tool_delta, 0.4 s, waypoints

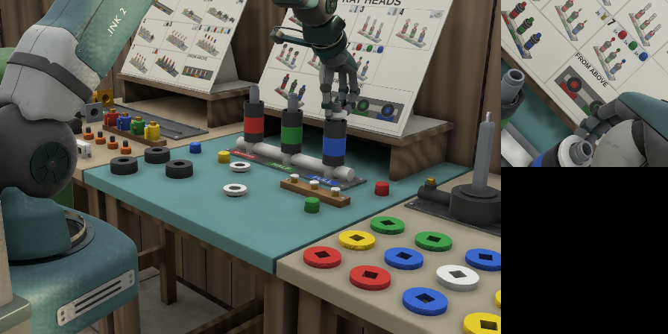R 172 267 1167, 0 100 0, 66 0 75, 35, tips 15 21 124, 24 72 126, 6 72 125. Base. Camera 413, 0 32 95, 100 -1 0

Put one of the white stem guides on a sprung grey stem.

R500500510500500500485t501506499i499496499m500497499 B500500500
